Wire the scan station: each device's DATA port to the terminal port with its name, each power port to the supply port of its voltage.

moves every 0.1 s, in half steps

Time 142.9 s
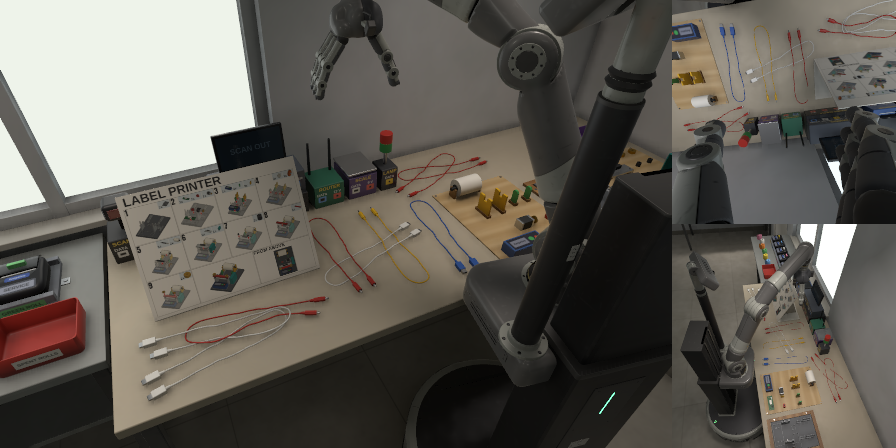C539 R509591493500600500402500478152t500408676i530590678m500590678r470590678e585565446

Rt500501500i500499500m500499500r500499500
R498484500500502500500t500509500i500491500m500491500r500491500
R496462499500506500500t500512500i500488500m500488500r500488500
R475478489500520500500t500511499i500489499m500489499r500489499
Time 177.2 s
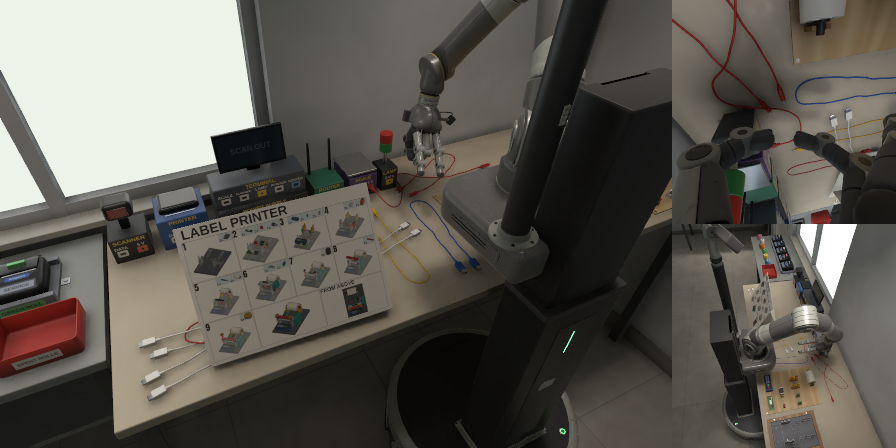C539 R556673539483596478526483405022t500476657i530624657m500522660r470625657e617533508

R514504525503462503500e584562544
R512506526503466503500e597578547
R505514532501474504500e586592550
R498524535501482504500e565600551
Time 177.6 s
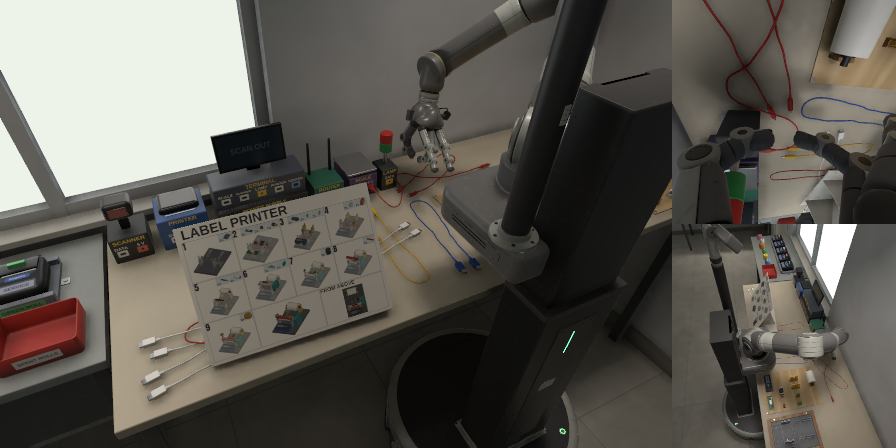C539 R559675545485596475548485414022t500476657i530624657m500522660r470625657e636549518

R492526529500486502500e545592543
R492522520500492500500e528572532
R491518512500494500500e527572527
R490516511500492500500e539598526
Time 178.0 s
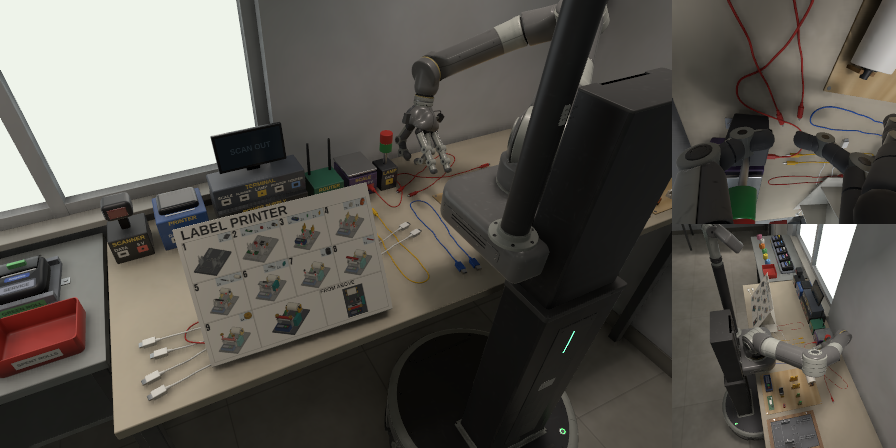C539 R557679550486596474555485417022t500476657i530624657m500522660r470625657e645568526

R495514514502494500500e540614523
R499508513e527576512
Re509522502
hold
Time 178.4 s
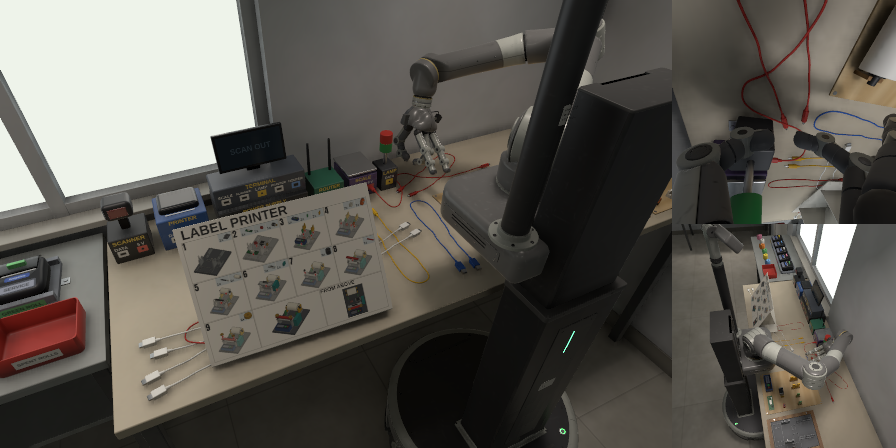C539 R556681551487596474556486418022t500476657i530624657m500522660r470625657e651584529

hold
hold
hold
R500500498
R500502498
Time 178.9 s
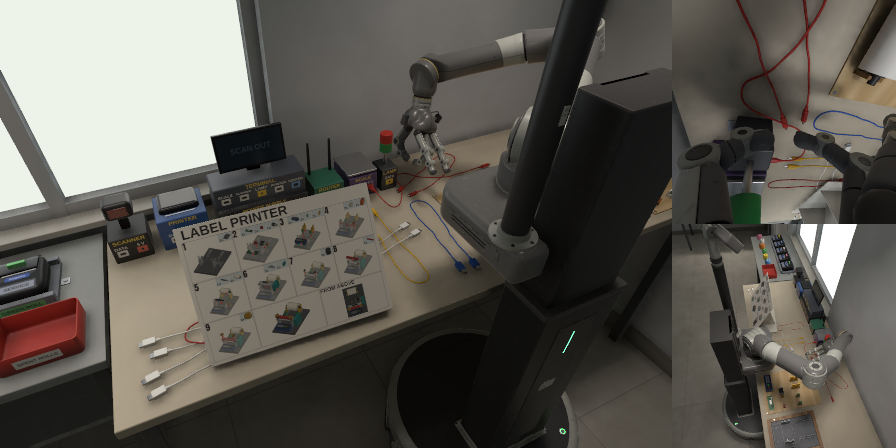C539 R556681551487596475556486418022t500476657i530624657m500522660r470625657e650584529

hold
hold
hold
R495524495498498499500t500502500m500498499
R491550490495498497500t500504499i500497503m500495498r500496503
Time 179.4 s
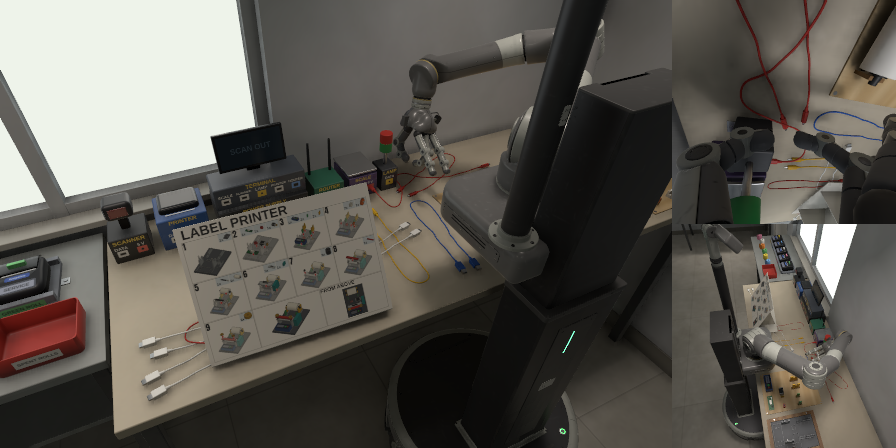C539 R556683551487596474556485419022t500476657i530624657m500522660r470625657e649585530

R489560490493498497500t500502500i500500501m500498499r500500501
R491556490493498496500t500503500i500496503m500497499r500497503e478538520
R493550489t500499501i500501499m500500501r500502498
R493542489498498499500t500501500i500499500m500497500r500499501
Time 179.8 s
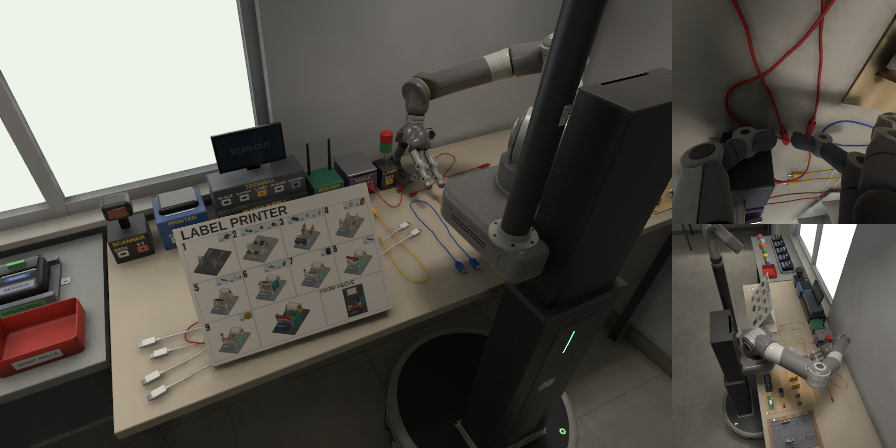C539 R554696548490595469557480420016t500479657i530620662m500518659r470623659e645592534

R496532491t500499500i500505495m500500501r500502498
R498524492t500502499i500503497m500497499r500499501
R499514494t500501500i500506495m500499500r500501499
Rt500503500i500504497m500496499r500498502
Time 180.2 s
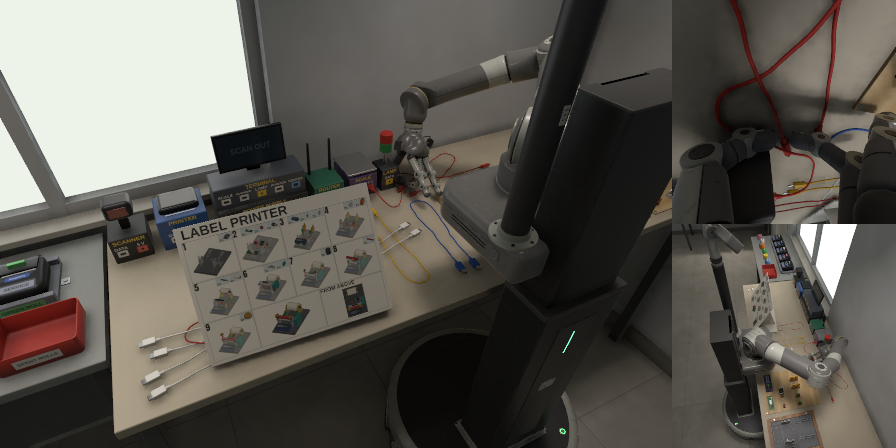C539 R553701547490595469558480421014t500479657i530619662m500517659r470623658e644595535

Rt500504499i500498501m500495498r500492506
Rt500505498i500492506m500493497r500492506
Rt500505498r500492506
Rt500505499i500492506m500496499r500492505
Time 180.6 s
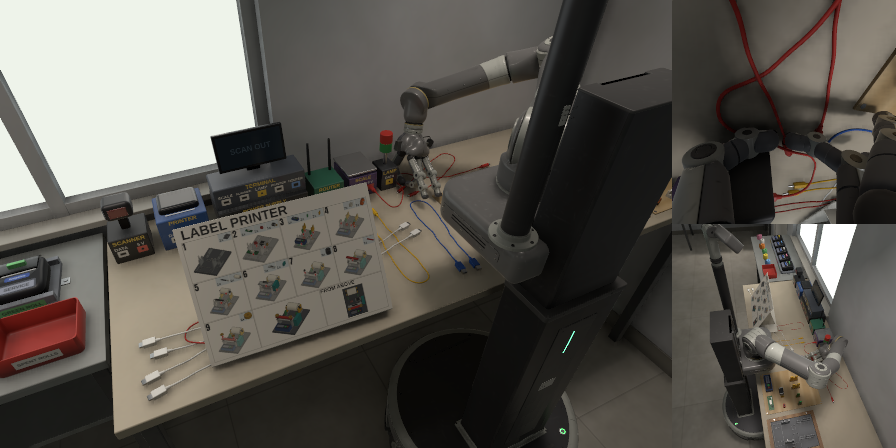C539 R553701547490595469558480421004t500482656i530615665m500510657r470616664e644595535

Rt500501502i500509492m500501503r500509493
Rt500503503i500511491m500500504
Rt500503502m500499503
Rt500504501m500497502
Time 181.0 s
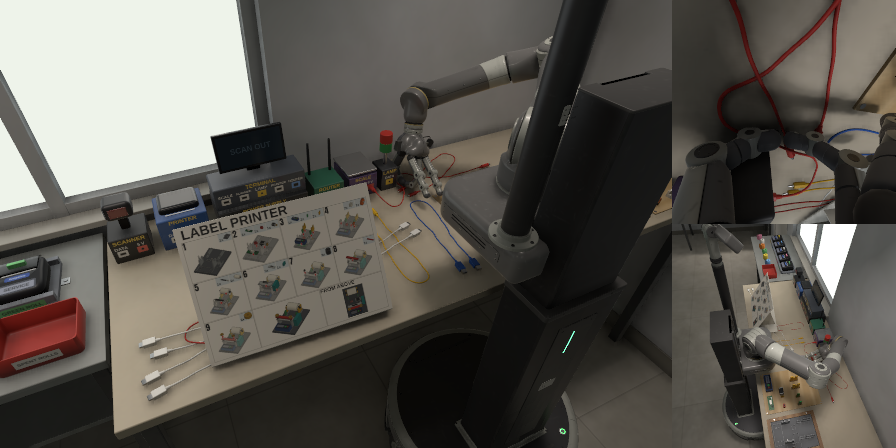C539 R553701547490595469558480421001t500485658i530623658m500509659r470623658e644595535

Rt500505500m500496501
Rt500505500m500496501
Rt500505500m500496501
Rm500496500
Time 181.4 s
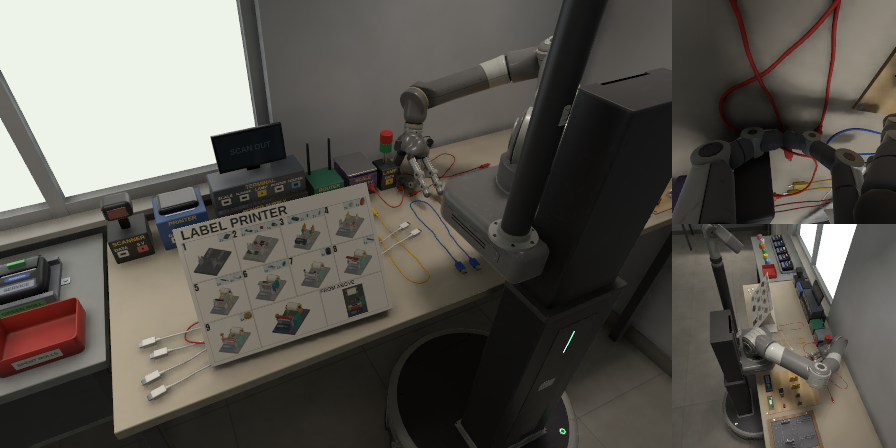C539 R553701547490595469558480421000t500487659i530624657m500507660r470624657e644595535

Rt500505499
Rt500506499
hold
hold
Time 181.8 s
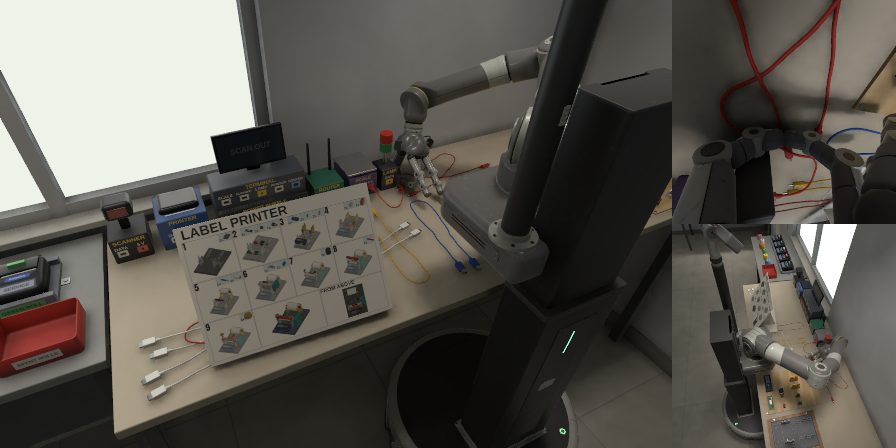C539 R553700547490595469558480421000t500489659i530624657m500507661r470624657e644595535

Rt500506498
Rt500506498m500498499
Rt500503497i500499501m500495497r500499501
Rt500505496i500493506m500491495r500493506
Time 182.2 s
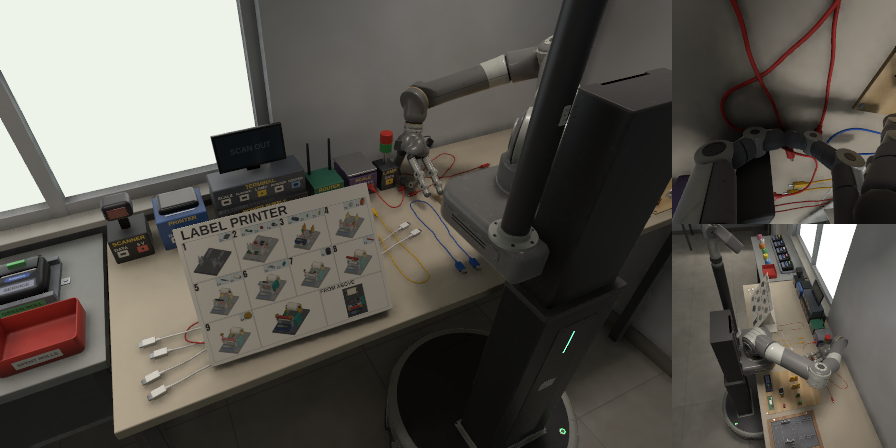C539 R553701547490595469558480421000t500490659i530624657m500508661r470624657e644595535

Rt500506495m500489494
Ri500492506r500492506
Ri500492506r500492506
Ri500492506r500492506
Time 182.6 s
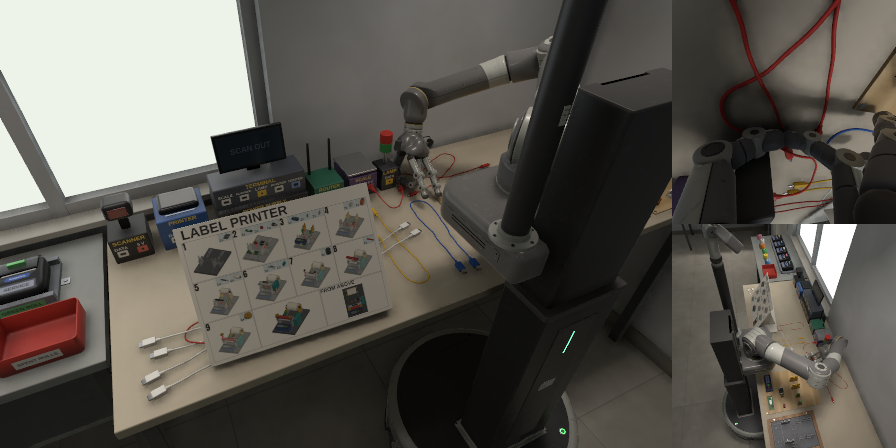C539 R553701547490595469558480421000t500489658i530615664m500507660r470615665e644595535

Ri500492505r500492505
Ri500492505r500492505
Ri500492505r500492505
Ri500492505r500492505
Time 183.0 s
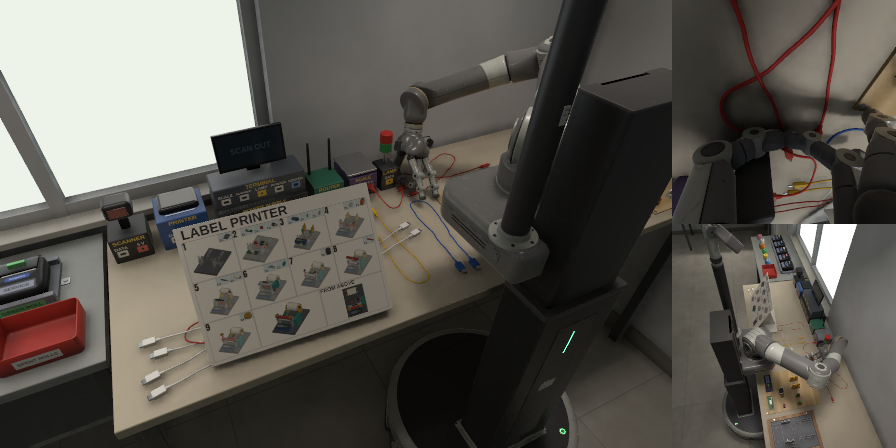C539 R553701547490595469558480421000t500489658i530606671m500507660r470606671e644595535

Ri500492504r500492504
hold
Ri500495502
Ri500494503r500496501
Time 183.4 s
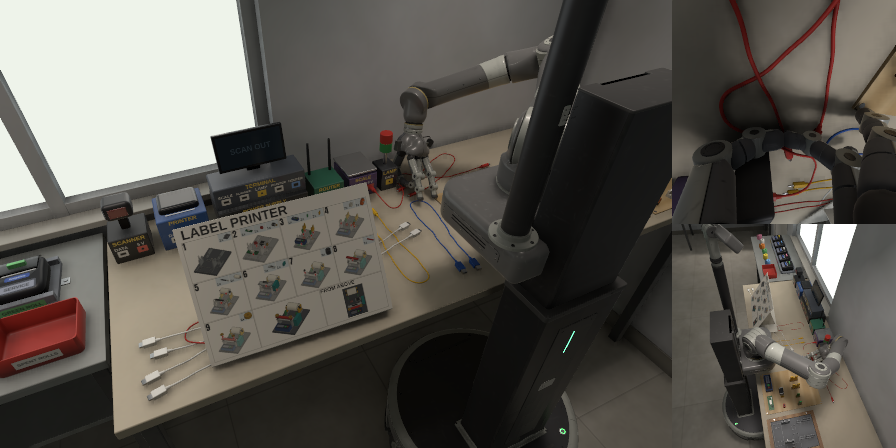C539 R553701547490594469557480421000t500489658i530600674m500507660r470597675e643595535

Ri500494503r500497501
R500500500
hold
hold
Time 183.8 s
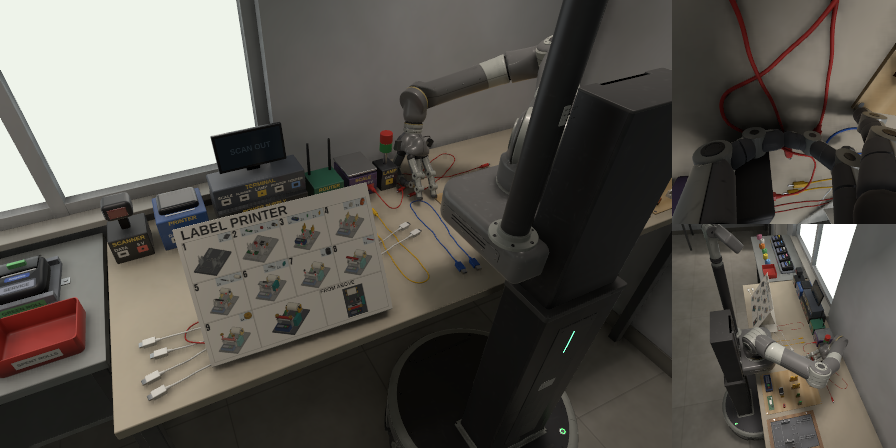C539 R553700547491594468557479421000t500489658i530598675m500507660r470595676e643595535

hold
R500500500500500500500
hold
hold
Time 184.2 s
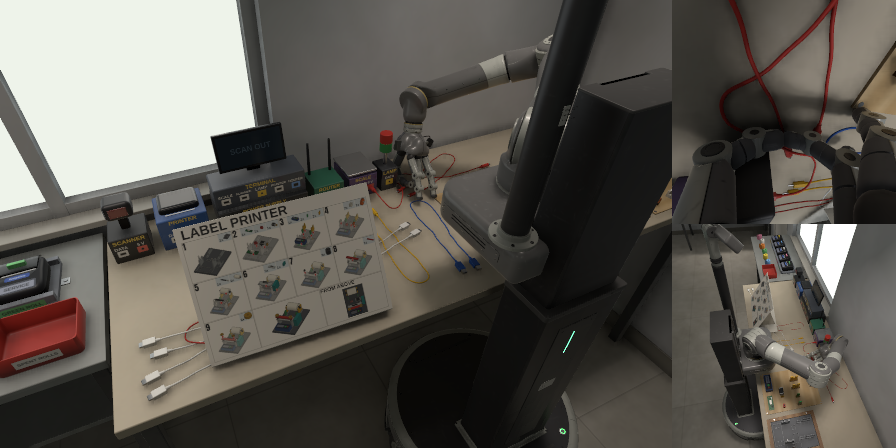C539 R553700547491594468557479421000t500489658i530597675m500507660r470595676e643595535

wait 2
Rt500504497i500503499m500493496r500505498
Rt500498499i500506497m500501499r500518490
Rt500493500i500518489m500508500r500523486
Rt500492500i500517490m500509500r500521487
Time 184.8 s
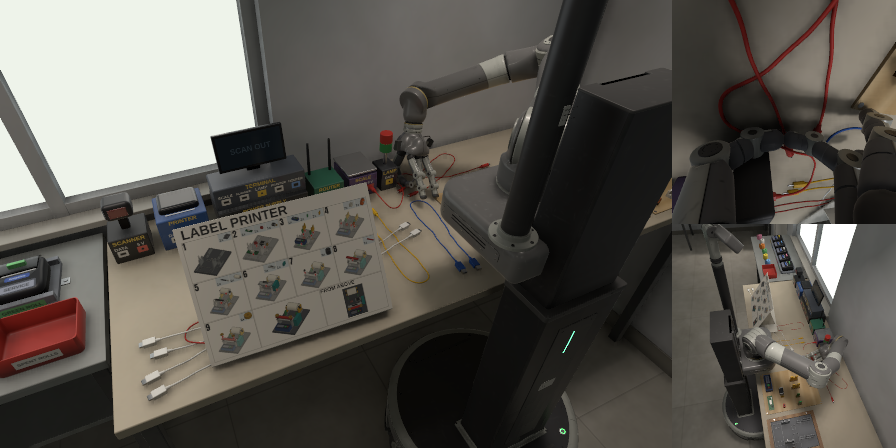C539 R553700547491594468557479421001t500486658i530608669m500511660r470613666e643595535

Rt500492500i500516489r500515489
Rt500493500i500513490m500505500
Rm500502500r500504496
hold
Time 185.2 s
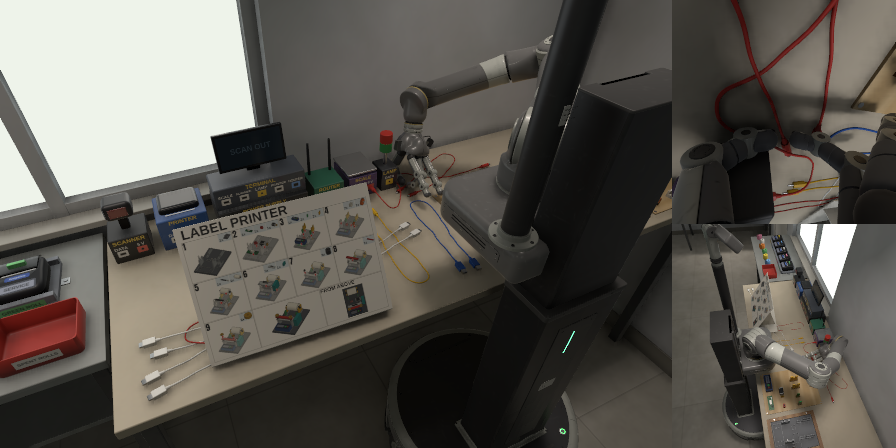C539 R553700547491594469557479421014t500480657i530624658m500517660r470624658e643595535

R498504499t500497501
R495506497t500501501m500498500
Rt500505501m500495500
hold
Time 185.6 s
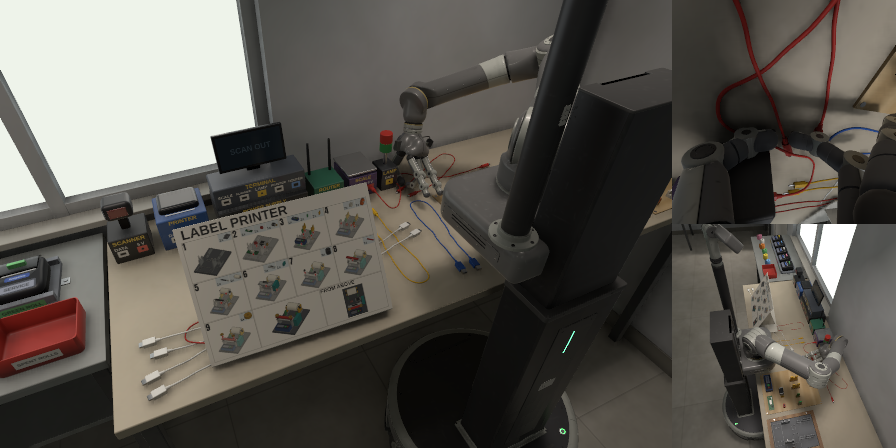C539 R553701547490595469557480420009t500481657i530624657m500514660r470624657e643595535

Rt500505501m500495500
Rt500504500m500495500
Rt500504500m500495500
Rt500504500m500495500
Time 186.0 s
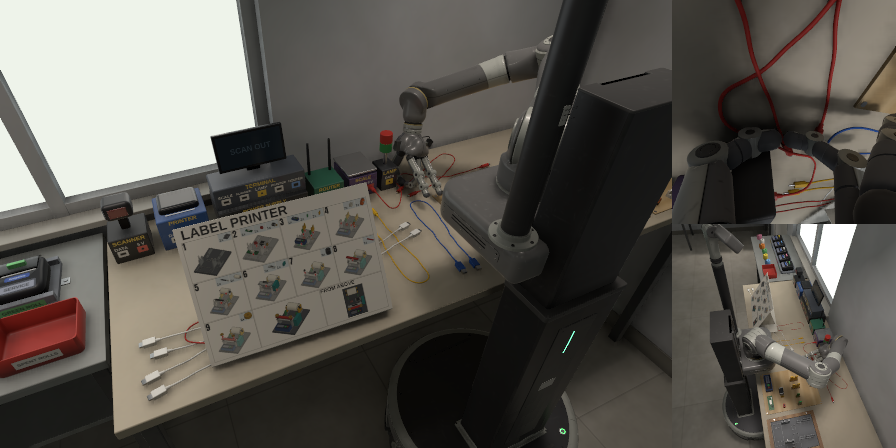C539 R553701547490595469557480421001t500485658i530624657m500509660r470624657e643595535

Rt500504500m500501500
Rt500505500m500501500
Rt500505500
Rt500505500
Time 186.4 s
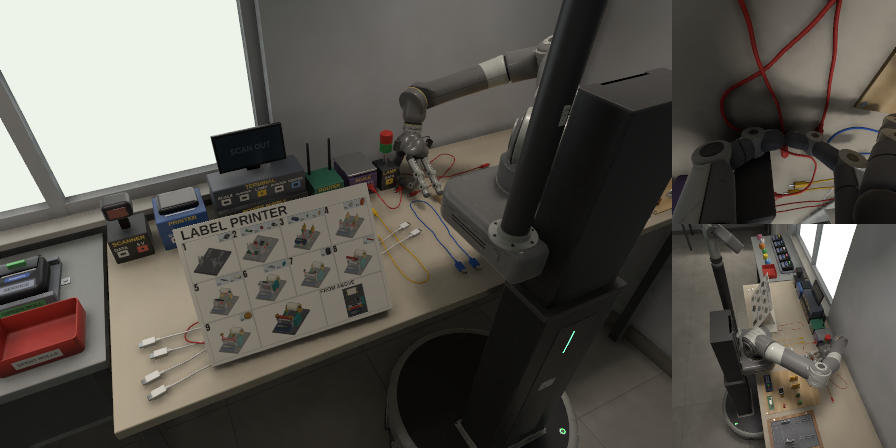C539 R552701547490595469557480421000t500489658i530624657m500510661r470624657e643595535

Rt500500499m500498499
Rt500502498i500498501m500494497r500498503
Rt500504497i500494505m500490495r500495505
R508500500501506498500t500505497i500493506m500490495r500493506
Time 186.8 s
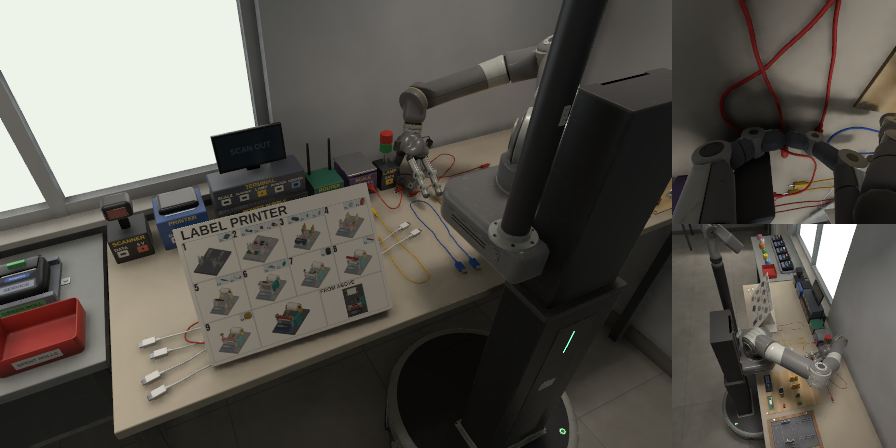C539 R553701547490595469557480420000t500488658i530621660m500510661r470622659e643595535

R518496506503512495500i500492506r500492506
R527490510503514493500i500492506m500490494r500492506
R532484513502516491500i500492506r500492506
R529476512504518491500i500492505r500492505
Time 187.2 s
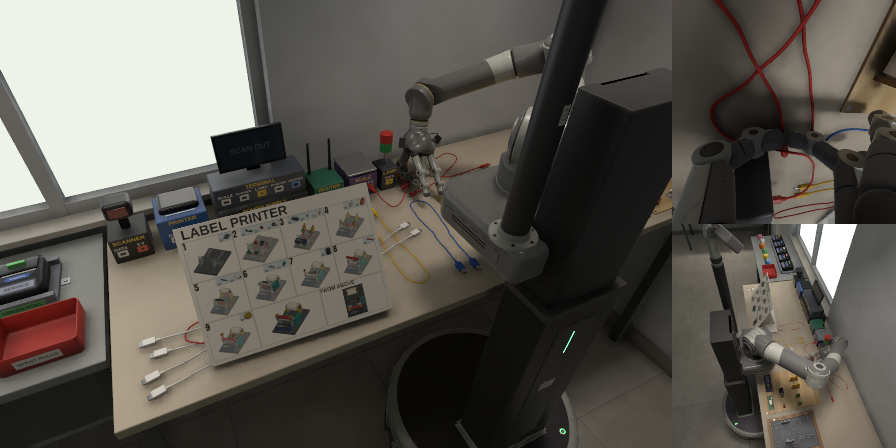C539 R559698549492596473546479414000t500488658i530612667m500510661r470612667e646591533

R525468511504518491500i500492505r500492505e517474486
R518460508503516493500i500492505r500492505
R511456504503512493500i500492505r500492505
R507466503501508496500i500493504r500492505
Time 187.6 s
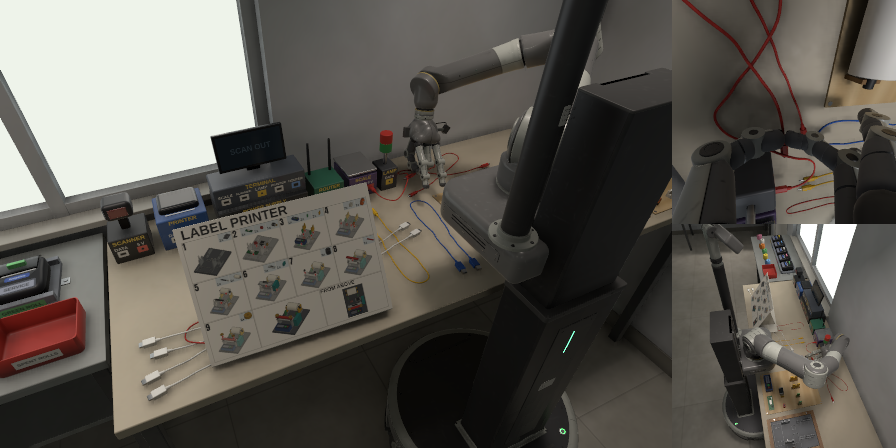C539 R562689550494597476535480409000t500488658i530602673m500510661r470602673e649584530

hold
hold
hold
hold
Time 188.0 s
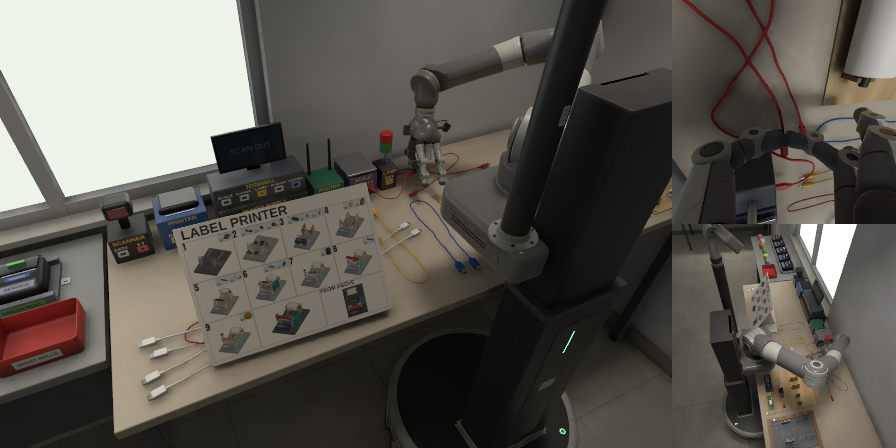C539 R563689550494597476535479409000t500488658i530599675m500510661r470598675e649583530

Ri500498500
hold
Ri500498501
R507490503503508495500i500498501
R516476507507518488500
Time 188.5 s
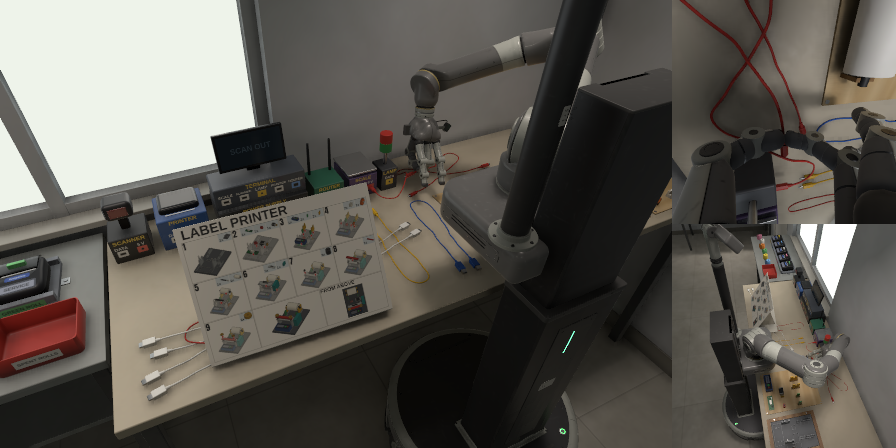C539 R563688551495597476532479408000t500488658i530596676m500510661r470598675e649582529

R523468509509524486500
R523468509509526484500
R516478509506518488500
R507490503503506495500e500494498
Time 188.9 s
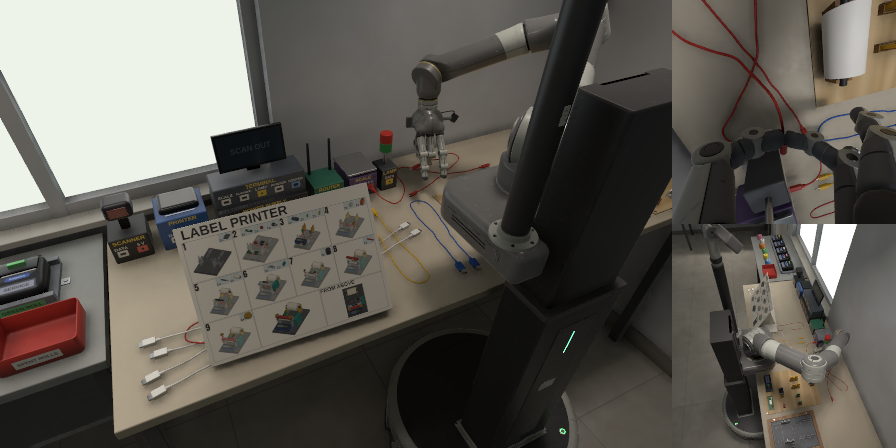C539 R568682553502598483514483403000t500488658i530595676m500510660r470598675e648573527

hold
hold
R507478484
R511456469
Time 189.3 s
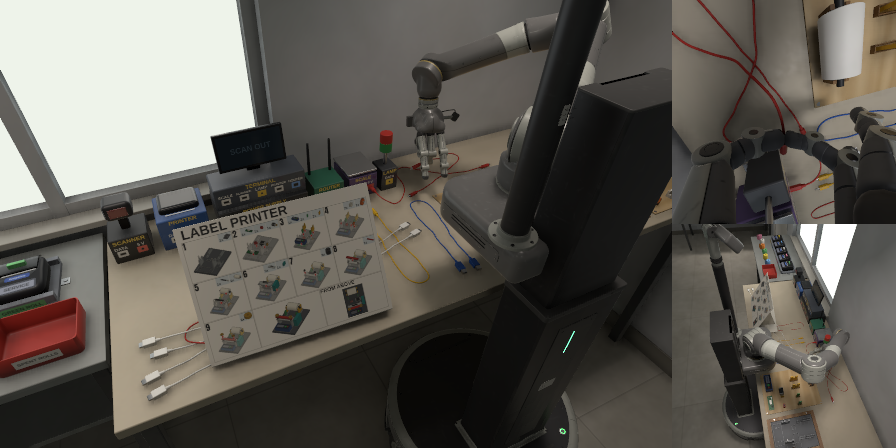C539 R568680551502599483514483402000t500488658i530595676m500510660r470598676e649572526

R513450460
R506458454
R487486444500502500500e508492490
R468516434e494512510
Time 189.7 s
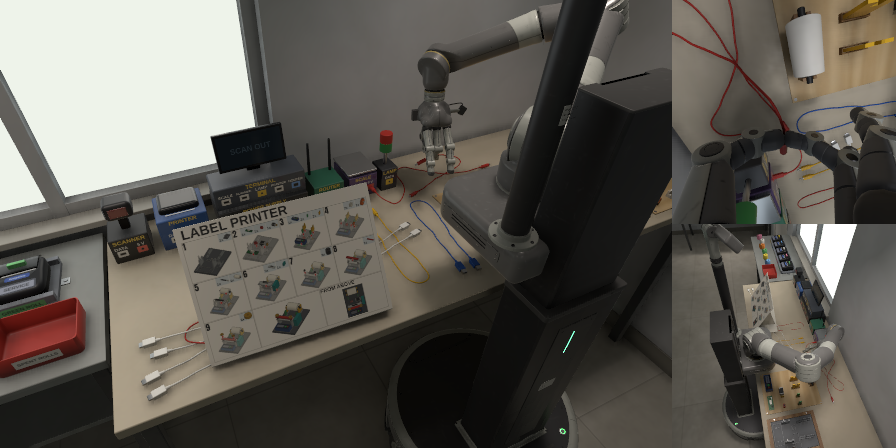C539 R569672541502599484513484402000t500488658i530595676m500510660r470598676e653566520

R458536434500502500500e479520523
R454544437500502500500e470526532
R453546439502502500500e465532537
R453546439502502501500e463532535
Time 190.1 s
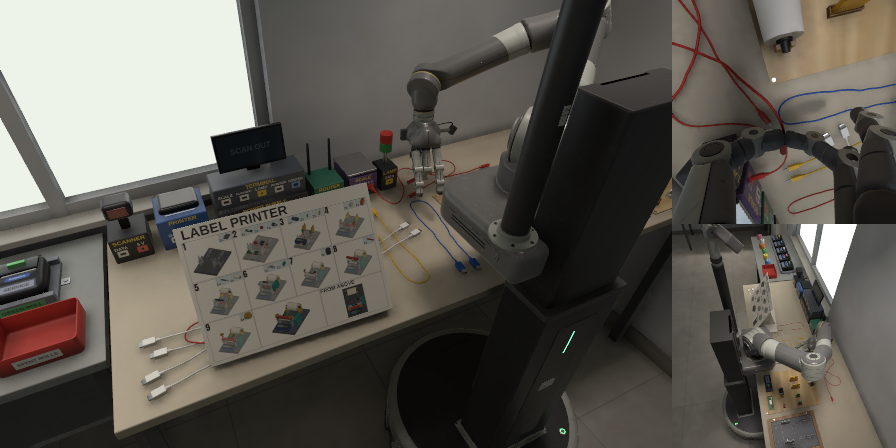C539 R559681527502599485511485402000t500488658i530595676m500510660r470598676e646571527

R453546439500502502500
R455546439500502502500
R461548446
R467550456500502502500e457542528
